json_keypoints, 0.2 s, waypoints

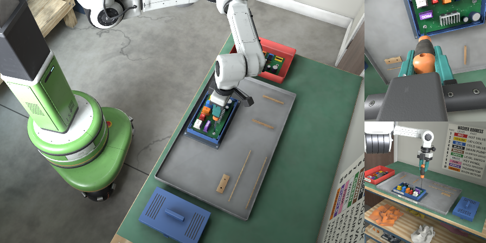R 737 -114 210, -5 1 -100, 26 97 0, 31. Base. Camera 770 -751 1187, -13 49 -86, 97 24 -1
{"arm": {"points": [742.6, -116.0, 330.3, 730.7, -139.2, 210.4, 743.7, -89.7, 210.4]}, "base": [0.0, 0.0, 0.000]}

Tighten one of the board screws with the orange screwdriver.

{"arm": {"points": [742.3, -111.7, 328.3, 738.3, -122.4, 208.4, 735.2, -102.6, 208.4]}, "base": [0.2, -0.2, 0.000]}
